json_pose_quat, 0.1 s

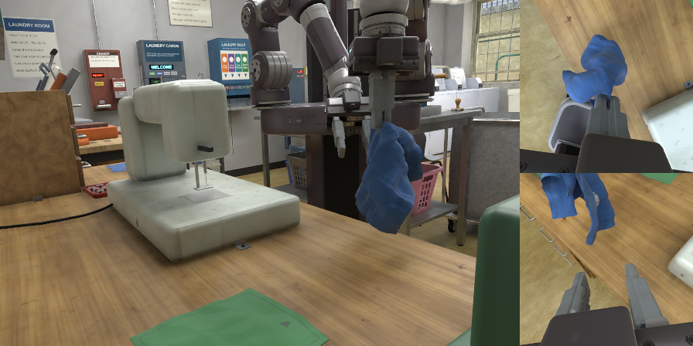R 427 62 916, 75 15 -64, 21 -98 2, 42. L 548 103 977, 17 -2 -99, 23 -97 6, 2. Camera 1152 81 1029, -94 -28 -21, -27 96 -6
{"right": {"position": [0.427, 0.062, 0.916], "rotation": [0.037, -0.901, -0.098, -0.421], "gripper": 0.042}, "left": {"position": [0.548, 0.103, 0.977], "rotation": [0.019, 0.990, 0.115, 0.083], "gripper": 0.002}}

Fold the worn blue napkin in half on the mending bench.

{"right": {"position": [0.433, 0.083, 0.907], "rotation": [0.042, -0.865, -0.083, -0.493]}, "left": {"position": [0.542, 0.100, 0.982], "rotation": [0.020, 0.980, 0.178, 0.086], "gripper": 0.003}}
